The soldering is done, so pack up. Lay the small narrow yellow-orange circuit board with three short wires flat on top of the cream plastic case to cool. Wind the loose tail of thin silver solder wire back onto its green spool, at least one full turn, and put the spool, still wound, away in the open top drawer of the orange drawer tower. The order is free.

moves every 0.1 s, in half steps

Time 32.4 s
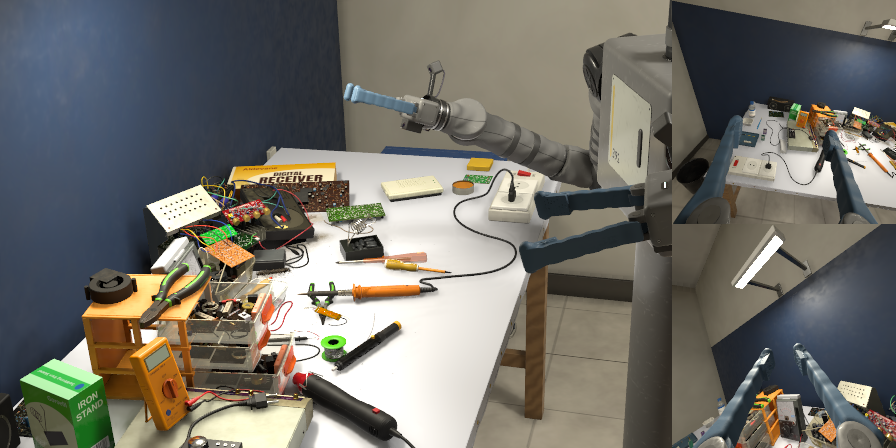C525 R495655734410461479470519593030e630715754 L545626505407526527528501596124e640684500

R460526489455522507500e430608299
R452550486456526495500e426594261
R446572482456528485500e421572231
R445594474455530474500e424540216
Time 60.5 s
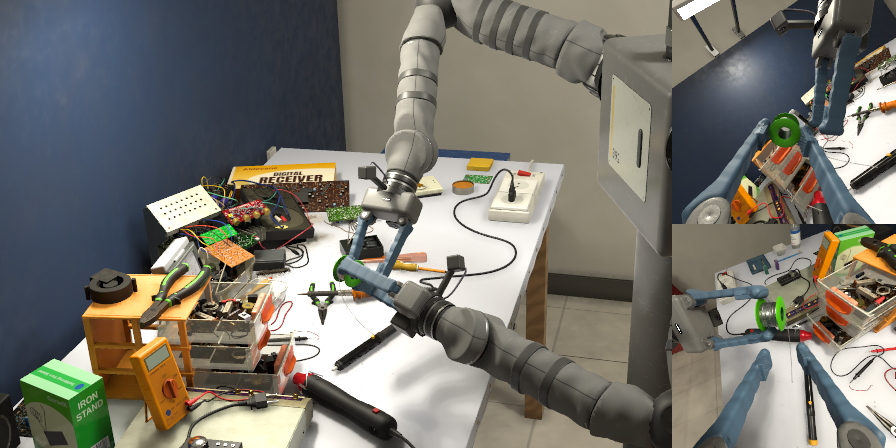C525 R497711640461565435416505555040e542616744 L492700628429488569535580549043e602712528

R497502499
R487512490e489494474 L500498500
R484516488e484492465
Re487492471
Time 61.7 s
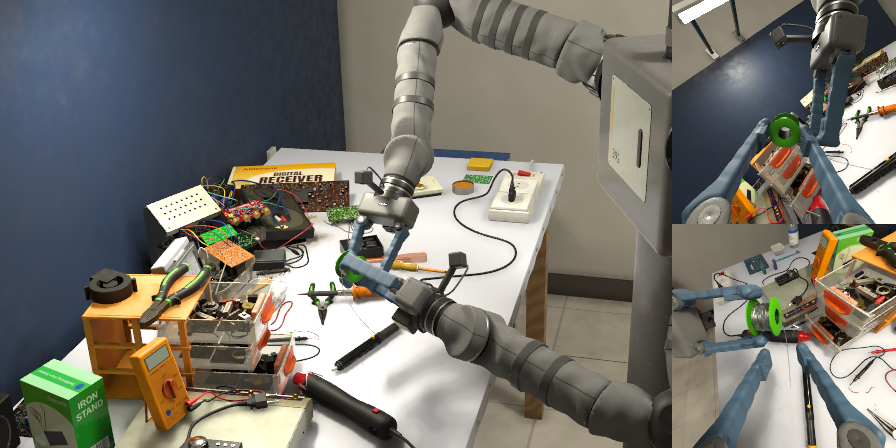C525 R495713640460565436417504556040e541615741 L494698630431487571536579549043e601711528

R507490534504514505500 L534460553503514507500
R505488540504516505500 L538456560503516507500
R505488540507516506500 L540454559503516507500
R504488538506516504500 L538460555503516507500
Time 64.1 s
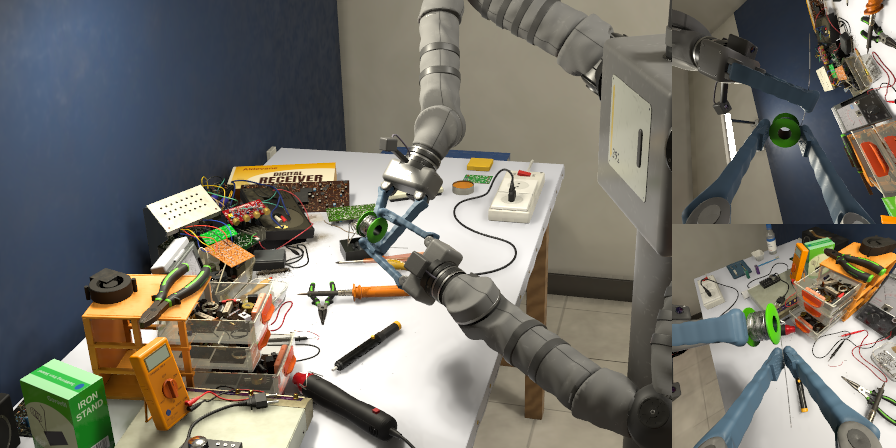C525 R503702652448566445426498567000e550602746 L504688644442481579436571471043e596710530

R504496500 L500500500415472613500
L500500500415472613500
L500500500415472615500
L500500500415472615500
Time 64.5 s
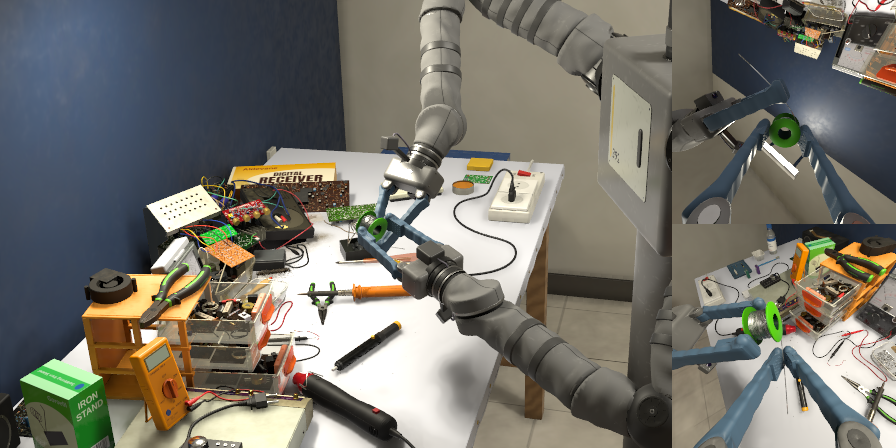C525 R503702652449566445426498567000e550601747 L503688644441481579420502441043e595710530

L499500498417472614500
L500500500417472614500
L500500500417472614500
L500500500415472615500
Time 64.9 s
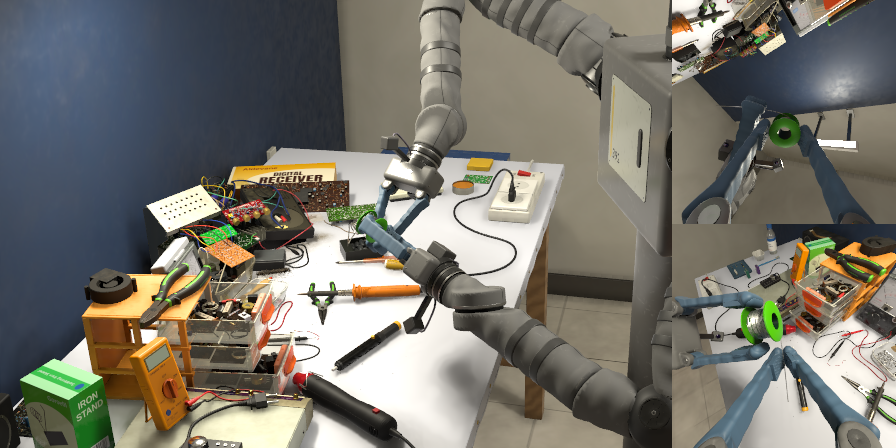C525 R503702652449566445426498567000e550601746 L504688644441481579451431447043e596711530

L498500501418472611500
L498498501419474608500e485480485
L500498500421474608500e485482487
L499498498420474610500e490486487
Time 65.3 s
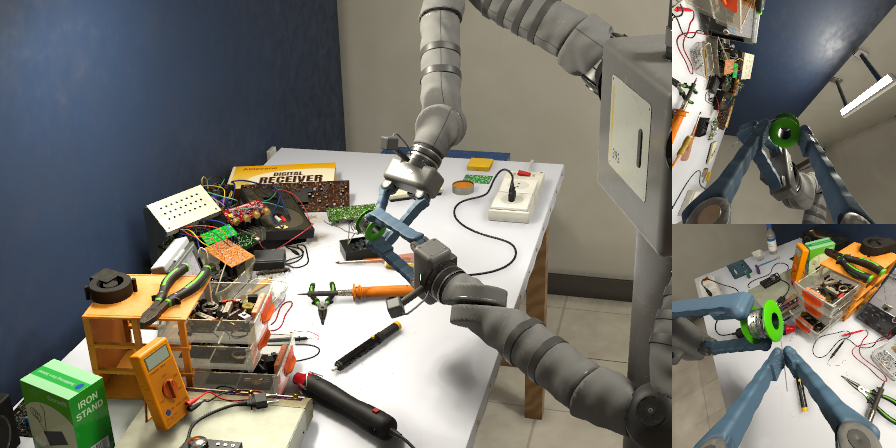C525 R503702652449566445426498567000e550601746 L503688644441481579509402483043e595709529

L502500499418474611500
L500500500417474614500
L500500500415472615500
L500500500415472615500
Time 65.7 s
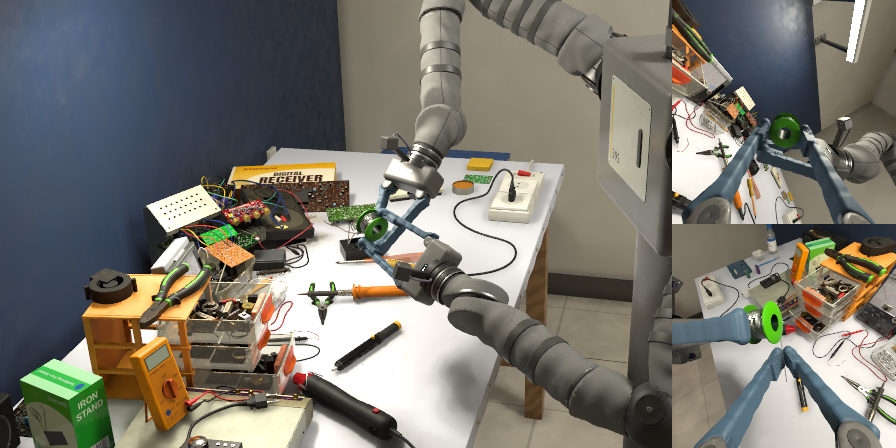C525 R503702652449566445426498567000e550601746 L503688644442481579564429530043e594709529

L501500502415472615500
L500498500417472614500
L500500500417472614500
L500500500417472614500
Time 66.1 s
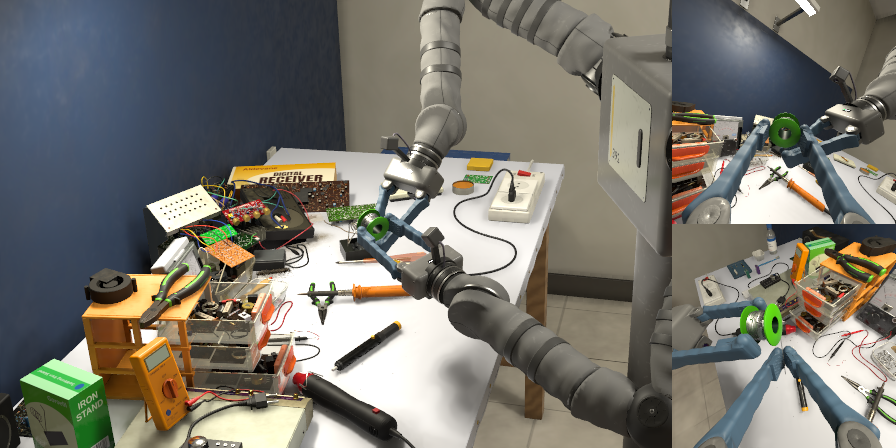C525 R503702652449566445426498567000e550601746 L503688644441481579581489558043e595710530

L500500500415472615500
L500500500415472615500
L500500500415472615500
L500500500415474615500
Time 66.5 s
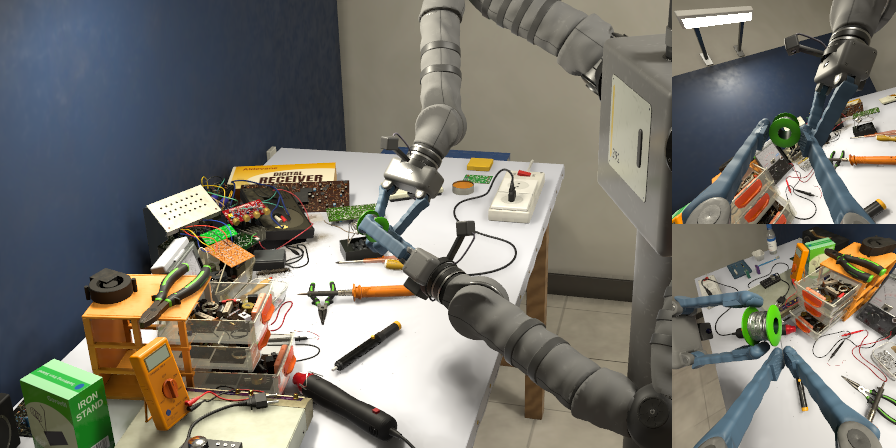C525 R503702652449566445426498567000e550601746 L503688644441481579548570553043e595710530

L500500500415474613500
L500500500415472613500
R497496499 L500500500415472615500
R497494497 L500500500417472614500
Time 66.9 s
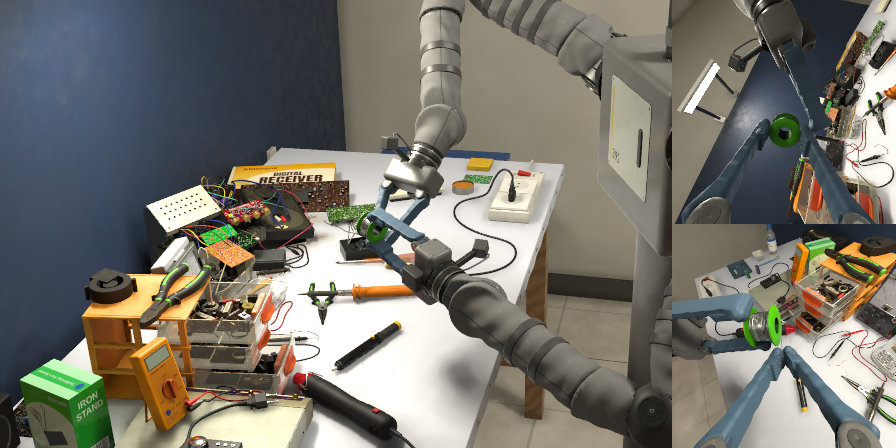C525 R503702652449566445426498567000e550601746 L503688644441481579488598514043e595710530

R493490494 L500500500419474608500
R495490494e502498499 L500500500425476602500
R496488495e504500505 L500498500430476597500
R500486496e506500508 L500500500431478595500
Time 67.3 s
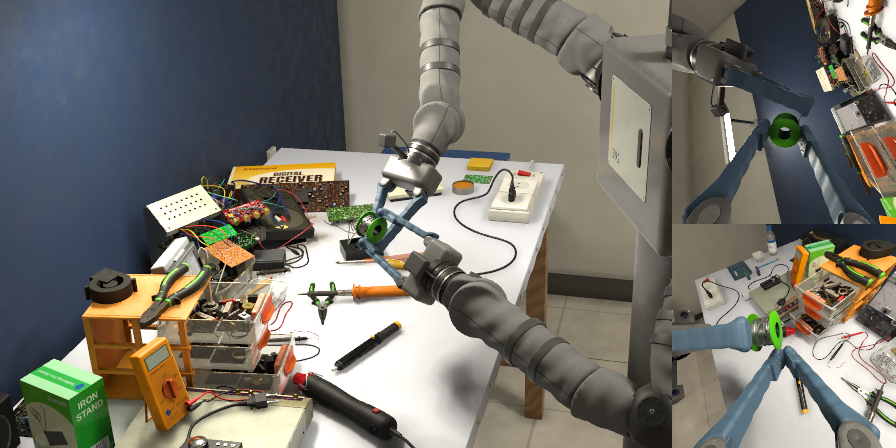C525 R502700651449566445426498567000e550600746 L503688644442481579438573472043e595710530

R504486498 L500500500433478591500
R507488501 L500500500436478588500
L500500500441480579500
L500500500447482572500
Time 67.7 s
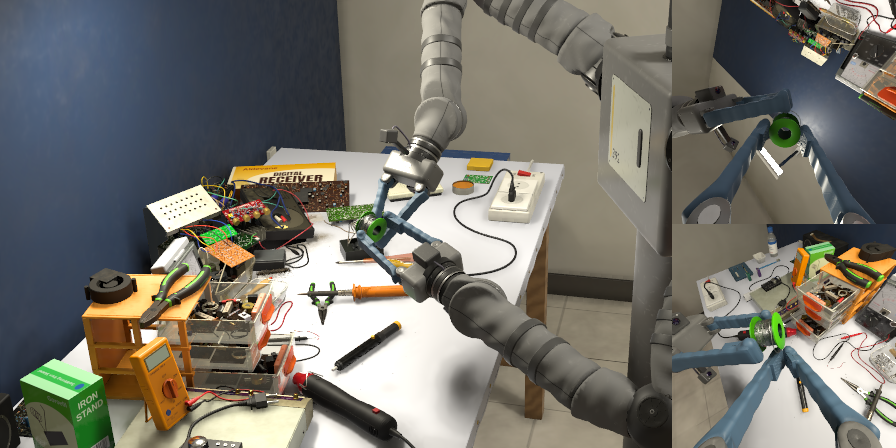C525 R503698651449566445426498567000e552600747 L503688644441481579419524446043e595710530

L500500500461488550500
L500500500478492529500
hold
hold
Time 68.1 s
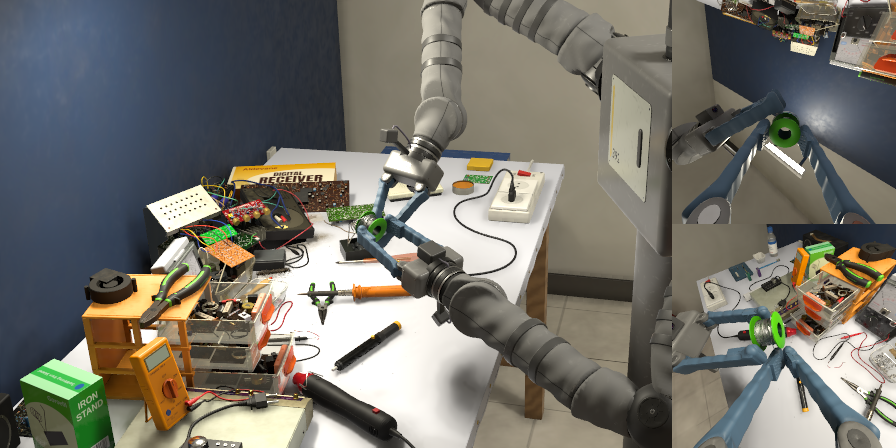C525 R503698651449566445426498567000e552600747 L503688644441481579420503441044e595710530

L500498500499500503500
hold
hold
R496504521 L500500500503502497500
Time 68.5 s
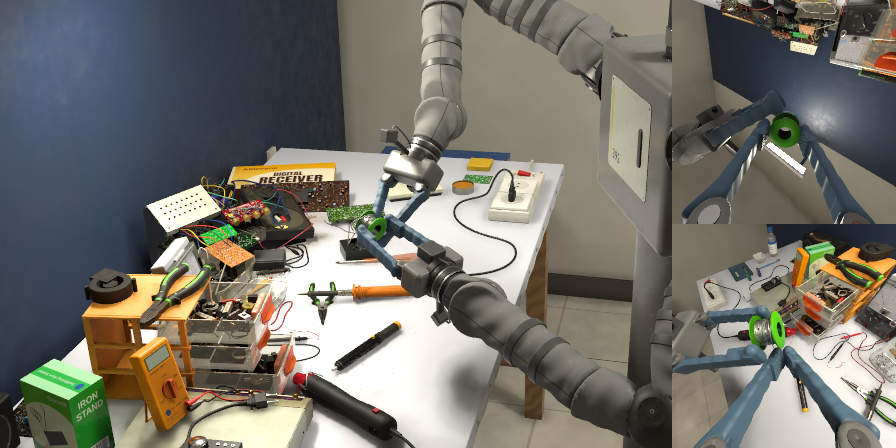C525 R503698651449566445426498567000e552600747 L503687644441481579420502441044e595710530

R491508543 L500500500506502489500
R489508573500502500500 L494500501512504477500
R491504592498504501500 L487500499513504466500
R496496605498506501500 L475500498514500452500e483494506
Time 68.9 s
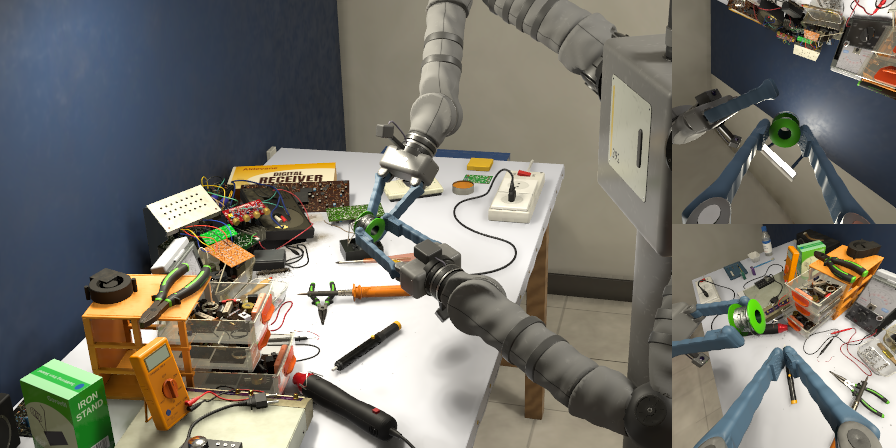C525 R501699662448566445427498568000e557601755 L502688644441484579420516443044e594709529

R503488610497510499500 L466500498511498442500e479496512
R507482604497510499500 L455500498510494430500e472502526
R508482595497510499500 L448500497510490423500e461502535
R506486576498508501500 L439500496509484417500
